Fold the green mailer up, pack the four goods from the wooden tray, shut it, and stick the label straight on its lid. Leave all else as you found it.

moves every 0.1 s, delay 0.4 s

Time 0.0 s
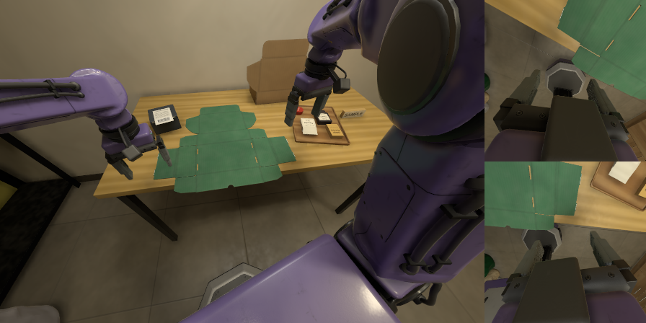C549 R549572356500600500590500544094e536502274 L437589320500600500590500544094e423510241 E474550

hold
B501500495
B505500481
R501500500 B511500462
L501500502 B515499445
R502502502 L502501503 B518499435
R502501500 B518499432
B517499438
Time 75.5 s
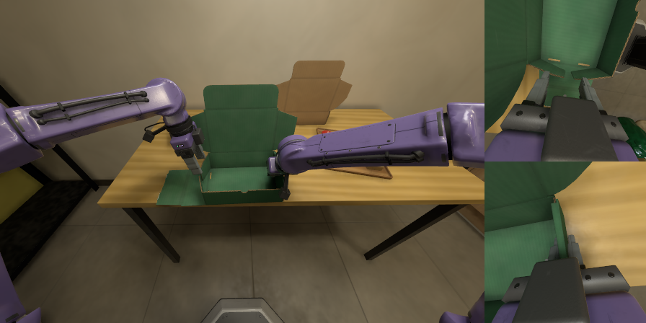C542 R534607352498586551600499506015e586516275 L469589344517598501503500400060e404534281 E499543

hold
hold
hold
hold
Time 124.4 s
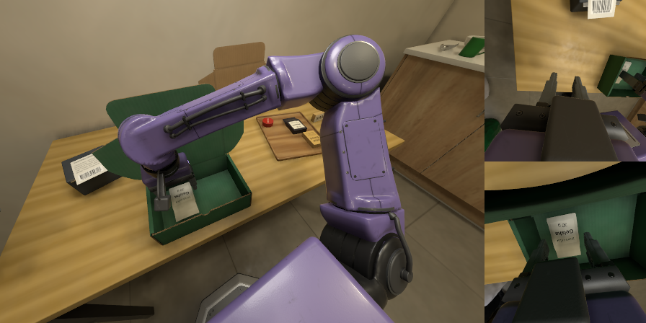C546 R461589311492598516590500543071e546521320 L390567278510596525588479543032e392530183 E467547

R587500533e589544499
R585501537e583557498
R577501548500501499500e570564498
R569502559500502499500e556563497
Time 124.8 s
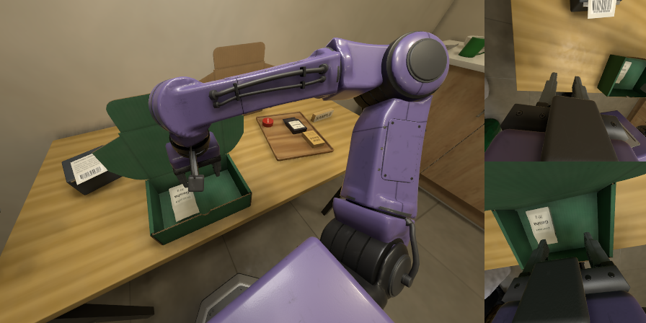C546 R479581315492598516590501543071e563521319 L390567278511596525588479543032e392530183 E467547

R562502569500503499500e542556495
R559502574500504498500e531547494
R557502576500504498500e523539494
R557502577500504498500
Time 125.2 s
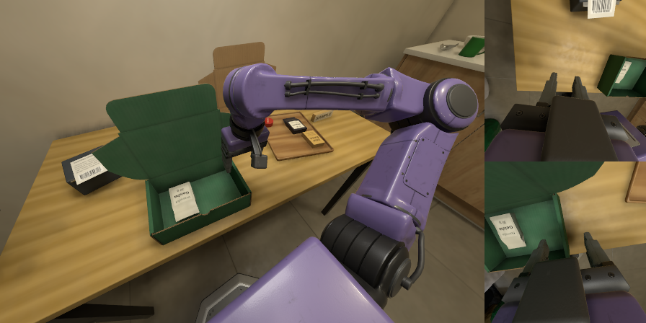C546 R504581327491598516590501543071e590537319 L390567278510596525588479543032e392530183 E467547

R557502577500504499500
R557503577501504499500
R557506577501504499500
R557511576
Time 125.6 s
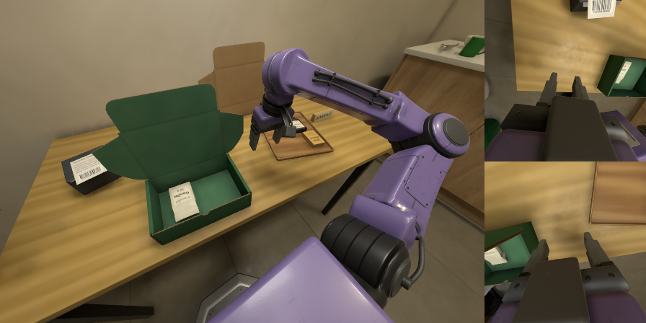C546 R522581349492598516592501540071e602553318 L390567278510596525588479543032e392530183 E467547

R556516576501503499500
R556520575
R556523575501502499500
R553522572501502499500
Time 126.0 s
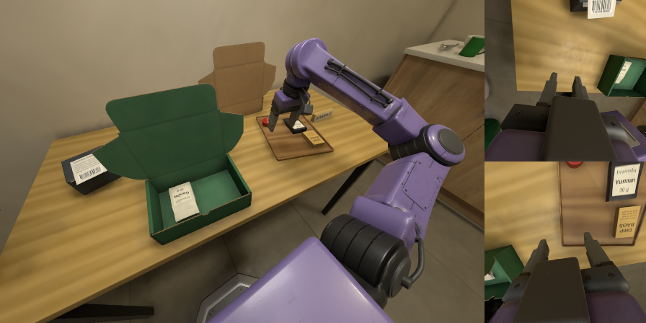C546 R539581373493598516593501536071e604559317 L390566278510596525588479543032e392530183 E467547

R540516553
R524510532
hold
hold
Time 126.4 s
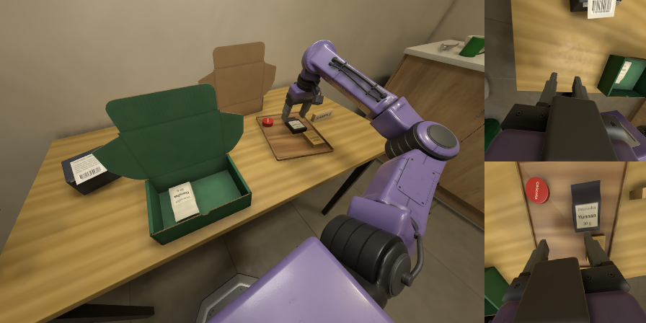C546 R555587395493599515594502534071e602558319 L390566278510596525588480543032e392530182 E467547

hold
hold
hold
hold
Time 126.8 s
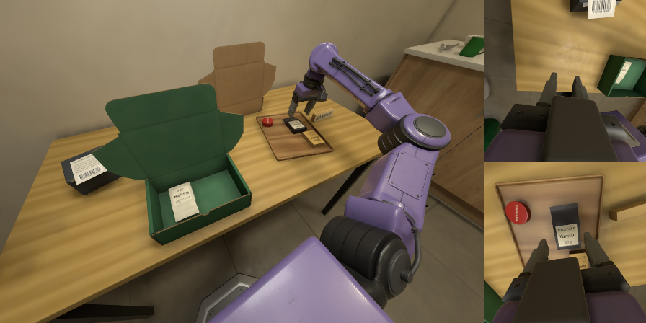C546 R563590406494599516594501533071e598556322 L390567278510596525588480543032e392530182 E467547

R501513499500502500507
R502526499
R502536499500503500500
R502536499
R501532499
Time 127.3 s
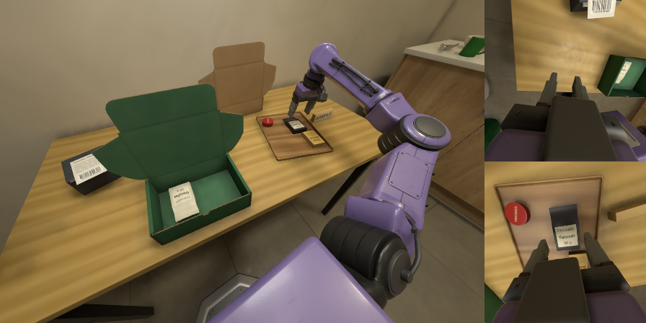C546 R563590406494598516594500533071e598556322 L390567278510596524588480543032e392530183 E467547

R500526499
R500517499
R500510500
R500504500
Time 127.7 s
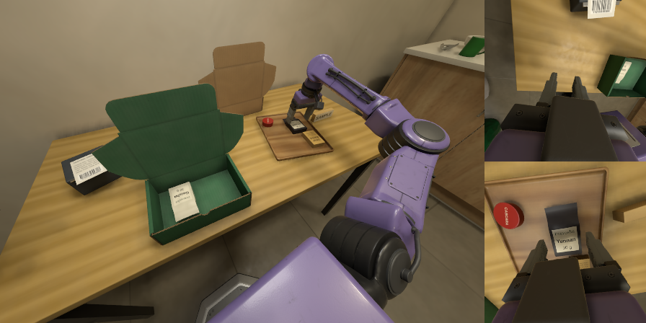C546 R564599406494598517595500531078e600559321 L390566278510596524588480543032e392530182 E467547

hold
hold
R500500500500500500497
R500500500500500500496
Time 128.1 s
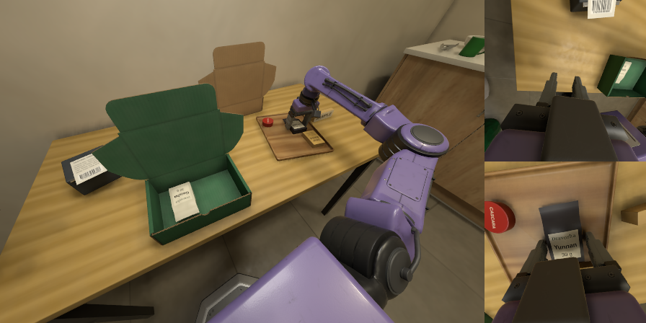C546 R564606406494598517595500531078e601561320 L390567278510596524588480543032e392530182 E467547

R500500500500500500497
hold
R500499500500500500497
hold
